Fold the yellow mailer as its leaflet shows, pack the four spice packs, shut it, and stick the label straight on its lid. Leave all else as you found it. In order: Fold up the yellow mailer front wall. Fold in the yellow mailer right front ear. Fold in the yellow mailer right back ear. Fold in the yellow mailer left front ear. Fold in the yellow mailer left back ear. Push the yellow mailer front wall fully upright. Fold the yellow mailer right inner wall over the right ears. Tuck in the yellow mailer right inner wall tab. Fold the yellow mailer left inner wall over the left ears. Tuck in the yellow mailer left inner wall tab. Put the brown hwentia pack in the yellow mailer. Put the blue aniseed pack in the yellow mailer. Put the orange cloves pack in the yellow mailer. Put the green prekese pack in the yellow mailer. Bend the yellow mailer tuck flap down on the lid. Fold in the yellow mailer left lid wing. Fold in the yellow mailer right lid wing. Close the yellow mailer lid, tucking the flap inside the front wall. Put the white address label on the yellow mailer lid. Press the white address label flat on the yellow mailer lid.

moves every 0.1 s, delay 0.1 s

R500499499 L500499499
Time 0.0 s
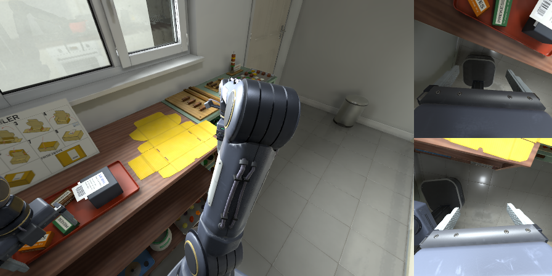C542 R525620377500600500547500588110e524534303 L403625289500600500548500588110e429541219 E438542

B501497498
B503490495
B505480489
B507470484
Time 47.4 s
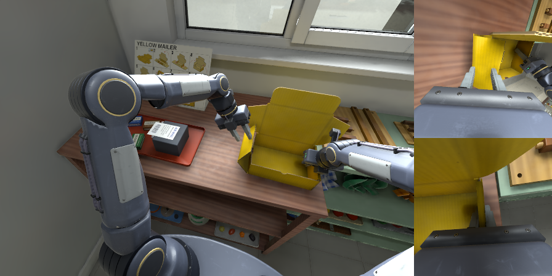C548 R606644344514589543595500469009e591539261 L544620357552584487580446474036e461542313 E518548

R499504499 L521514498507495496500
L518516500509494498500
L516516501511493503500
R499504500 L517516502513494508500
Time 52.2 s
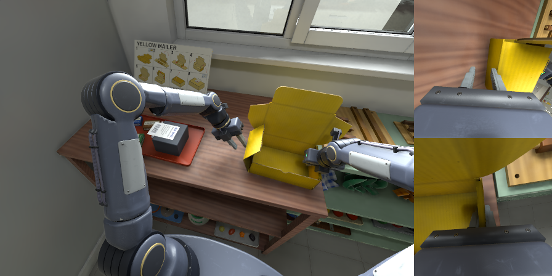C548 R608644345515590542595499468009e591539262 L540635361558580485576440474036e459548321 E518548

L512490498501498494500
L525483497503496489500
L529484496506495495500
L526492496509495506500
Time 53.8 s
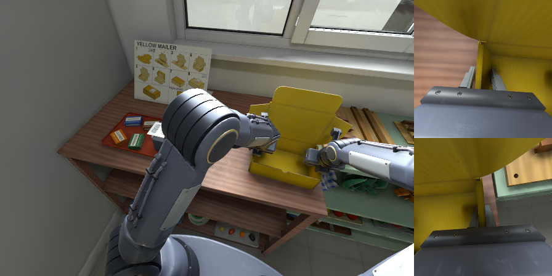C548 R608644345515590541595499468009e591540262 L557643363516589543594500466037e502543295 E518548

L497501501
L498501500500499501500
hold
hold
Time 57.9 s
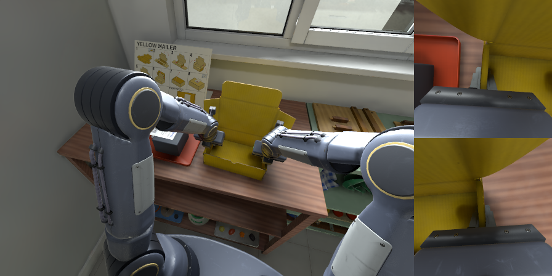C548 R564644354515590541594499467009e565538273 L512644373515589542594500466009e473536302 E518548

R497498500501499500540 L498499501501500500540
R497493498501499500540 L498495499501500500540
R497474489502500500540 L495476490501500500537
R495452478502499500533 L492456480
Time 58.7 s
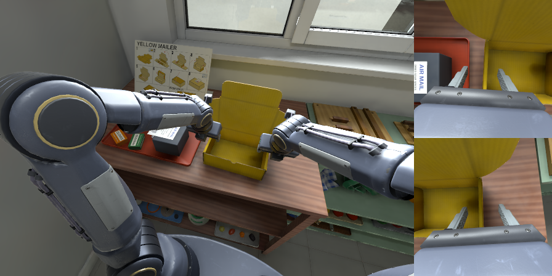C548 R564619342511589544597500475072e577531248 L505621365516590541592502460069e454531287 E518548

R520487484497485500500 L481497508496514505500
R520488483498484500500 L480497507496514505500
R520488483498484499500 L480498507496513505500
R519488483497484499500 L481499508497513505500
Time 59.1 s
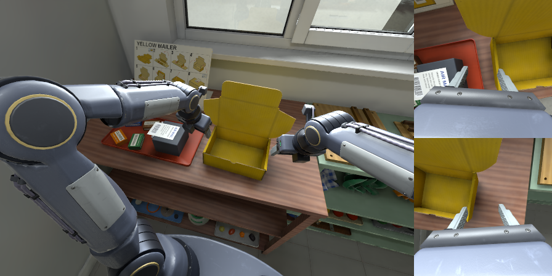C548 R572614334501591542600499498072e584532237 L497620368517593532581506442069e450532289 E518548

R520489484497484499500 L481500508497514505500
R521489483497484500500 L480500508496514504500
R520489483497484500500 L481500509496513504500
R520489483498484499500 L481500510497514505500
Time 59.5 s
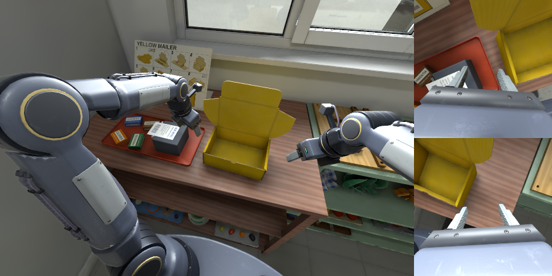C548 R580609328494592538598499519072e586532231 L489620372516596525569507428069e450533291 E518548

R521489483498484499500 L481500510497514505500
R519490484497485500500 L479499511496515505500
R512494490498491500500 L472499517495519507500
R504498496 L466500523494524509500
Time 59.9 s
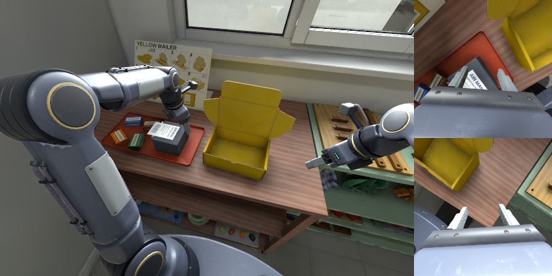C548 R589604321485594532591500542072e586533227 L479620378512598515548507413069e452536300 E518548

L463500526493527510500
L462499527493527509500
L458499526496520507500
L453500524498512504500
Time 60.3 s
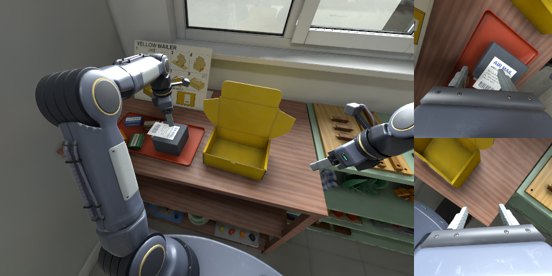C548 R590604321485594531590500543072e586533226 L466620388503600503515502401069e454541311 E518548

L448503522499505502500
L451510520
L466526513
L482539507e498513514
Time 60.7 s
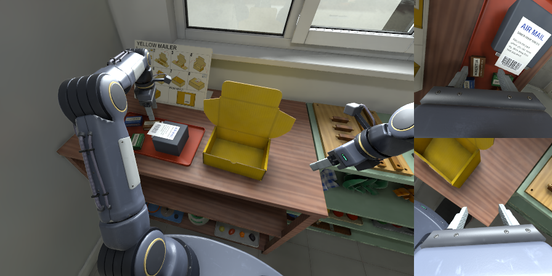C548 R590604321485594531590500543072e586533226 L445622398500600500505500400069e450549321 E518548

L494532502
L498514500
L499503499
hold
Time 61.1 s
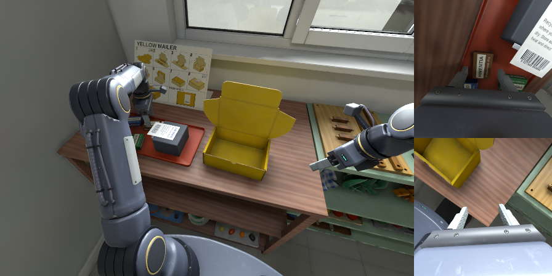C548 R590605321485594531590500543072e586533226 L440634400500600500505500400069e449554325 E518548

hold
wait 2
L500499498
R500499498 L499499498
hold
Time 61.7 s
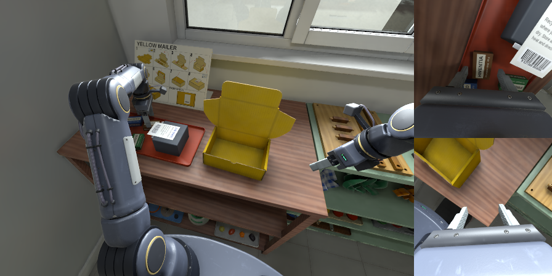C548 R590605321485594531590500543072e586533226 L440634400500600500505500400069e449553325 E518548

hold
hold
L500508500
L500517501
L500521501
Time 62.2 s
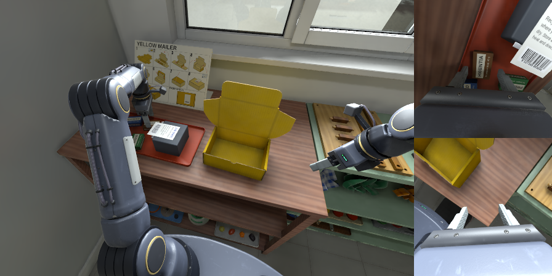C548 R590604320485594531590500543072e586533226 L440636400500600500505500400069e449554325 E518548

L500519500
L500512499
hold
hold
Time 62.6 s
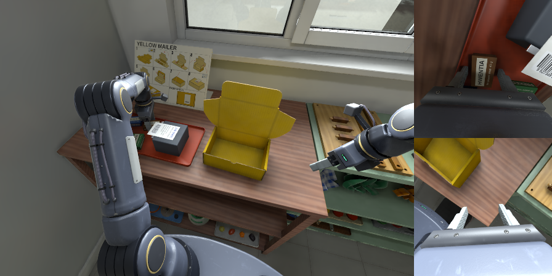C548 R590604320485594531590500543072e586533226 L440644400500600500505500400069e449556327 E518548

hold
L500499499500500500477
hold
hold
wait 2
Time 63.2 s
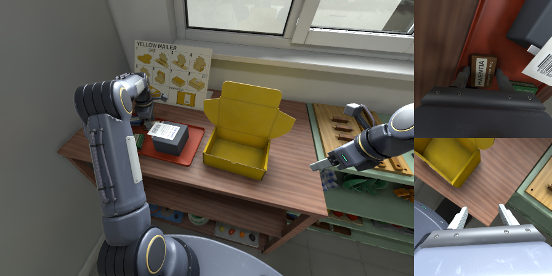C548 R590604320485594531590500543072e586533226 L440644400500600500505500400049e449556327 E518548

hold
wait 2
L501474499
L503449498
L511442493501499500500
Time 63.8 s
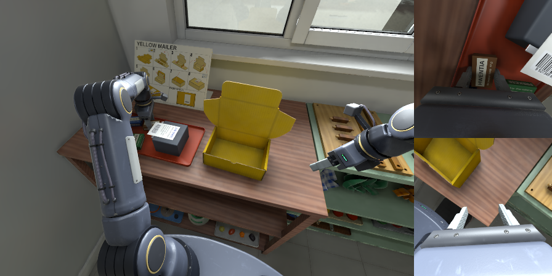C548 R590604320485594531590500543072e586533226 L440636400500600500505500400048e449553324 E518548

L522452488500497500500
L537472482499495500500
L548490477499492500500
L553499471500488500500
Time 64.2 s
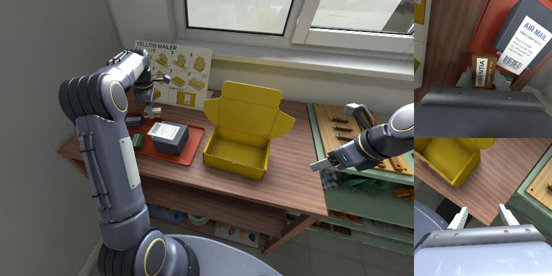C548 R590604320485594531590500543072e586533226 L449620396500600500509500400048e451547319 E518548

L551499467500483500500
L548497466500477500500
L549495465500472499500
L550496466500471499500
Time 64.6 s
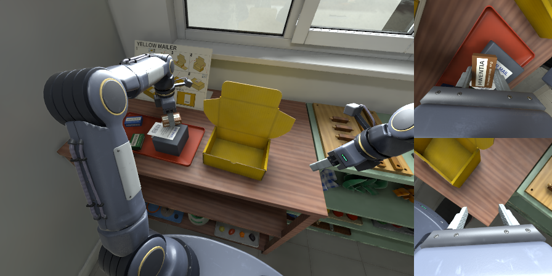C548 R590604320485594531590500543072e586533226 L471620383499600500534501406048e456539308 E518548

L550498468500471499500e517491484
L551502470500473500500
L553505471500475500500
L553505474500479499500
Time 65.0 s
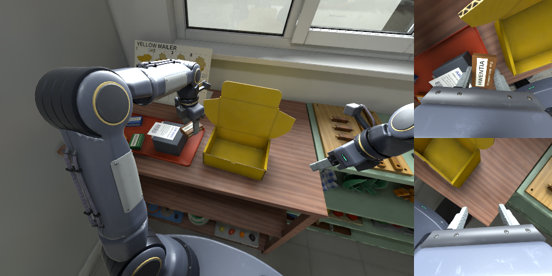C548 R590604320485594531590500543072e586533226 L496620367499600501573501431048e465535299 E518548

L554502477500482499500
L556500481500485500500
L558497484499487500500
L558496488500488500500
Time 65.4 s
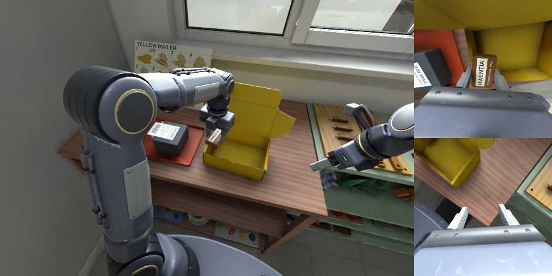C548 R590604320485594531590500543072e586533226 L520621358499600501588501452048e477536299 E518548

L557499491500490499500
L547515493500492499500
L533533496500495500500
L519549498500497500500
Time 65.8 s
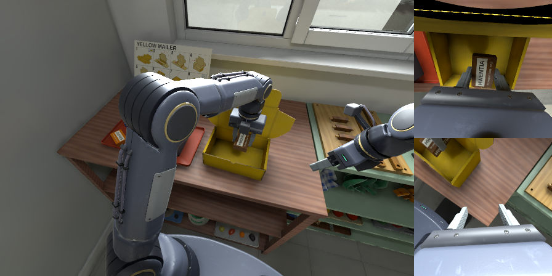C548 R589605320485594531590500543072e586533226 L540623354499600500593501464048e489539300 E518548

L506553500e521515511
L498538500
L497519500
L498506500
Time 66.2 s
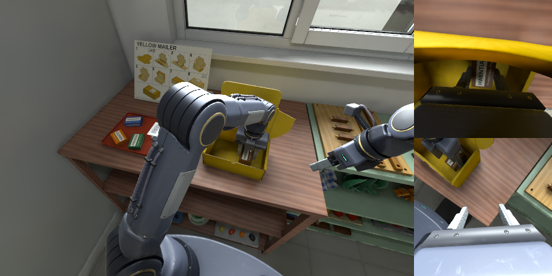C548 R589605320485594531590500543072e586533226 L545643354499600500594501466048e498546304 E518548

hold
hold
L499499500
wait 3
L499499499500500500521
hold
hold
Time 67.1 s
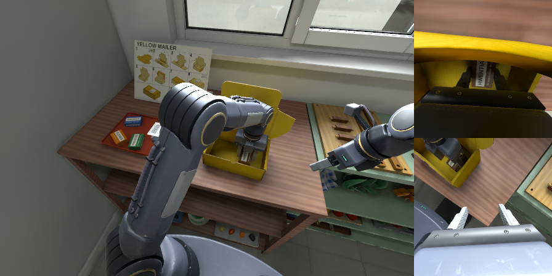C548 R589605320485594531590500543072e586533226 L545644354499600500594501466048e499546305 E518548

hold
hold
hold
hold
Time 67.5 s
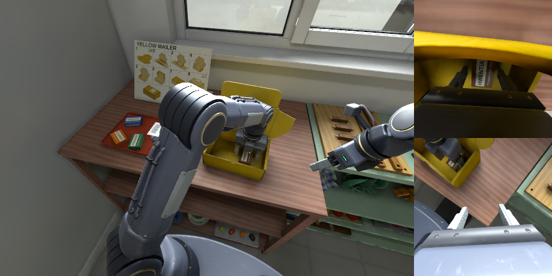C548 R589605320485594531590500543072e586533226 L545644354499600500594501466069e499546305 E518548

hold
L498489500
L498465500
L494448500501501499500
L483449500501504499500
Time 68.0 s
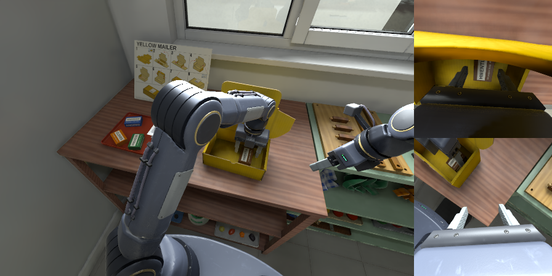C548 R589605320485594531590500543072e586533226 L545634354499600500594501466069e496544303 E518548

L468463503501506500500
L452484507501509500500
L443499509501511500500
L440504511502512500500
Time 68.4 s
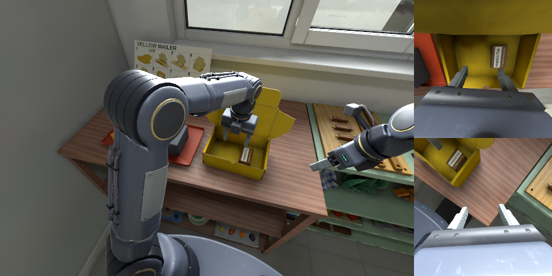C548 R589605320485594531590500543072e586533226 L526622357501600502589501454069e479536299 E518548

L440504514502513500500
L442502518501514500500
L443500522500515500500
L444498525500515501500
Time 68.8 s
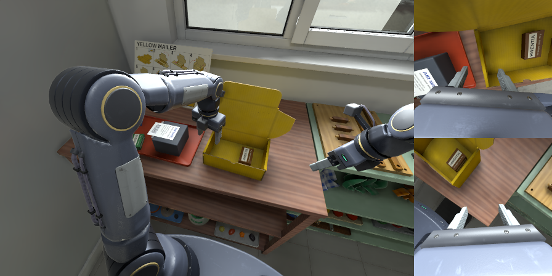C548 R590605320485594531590500543072e586533226 L504623364502600504579501439069e467535299 E518548

L445496527500516501500
L447496528500517501500
L447496528499517501500
L447497528499517502500e493509517
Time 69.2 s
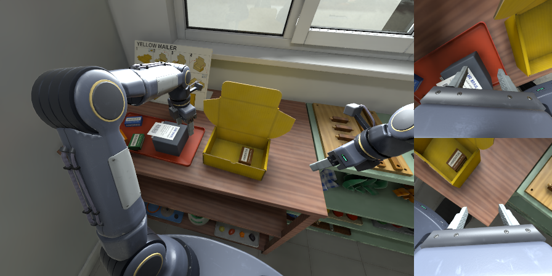C548 R590605320485594531590500543072e586533226 L481622376502600503562501422069e459536303 E518548

L446498526499517502500
L445500524500518501500
L444501524500519500500
L445500525500519501500
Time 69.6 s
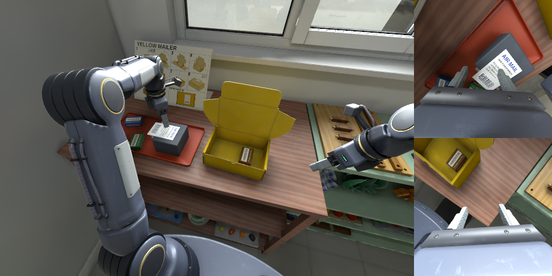C548 R590605320485594531590500543072e586533226 L457622388501600501540501408069e454541311 E518548

L444498526500519501500
L446496526500516501500
L445496526500512501500
L447500524500508501500
